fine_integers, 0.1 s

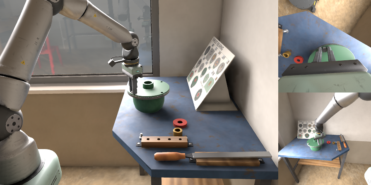R 507 -302 125, 0 0 -100, 85 53 0, 18. Camera -461 -428 553, 91 9 -41, 8 -100 -5
50716,-30245,12506,15230,27432,-51,1841

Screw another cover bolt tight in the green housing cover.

50716,-30261,12406,20313,23961,65,31
